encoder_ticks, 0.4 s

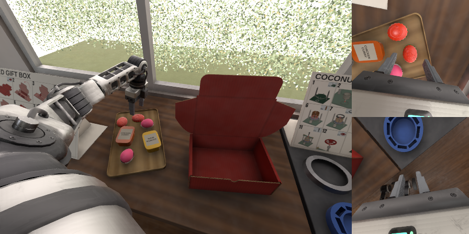R joints 102 64 -111 129 -102 74 -114, 372 -236 147, 17 0 -98, 0 -100 0, 31. L joints 40 60 -29 61 -126 97 -81, 420 580 73, -11 13 -99, 93 37 -5, 70. Torso joints 372. Base. Head 42 40. Camera 104 56 514, 57 51 -65, 66 -75 0
3212,2778,782,3517,892,2894,756,31,2507,2732,1722,2742,618,3146,1124,70,372,0,0,2048,2520,2507

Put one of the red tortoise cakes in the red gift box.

3212,2779,782,3517,892,2894,756,31,2498,2725,1740,2745,603,3149,1336,70,372,0,0,2048,2520,2507
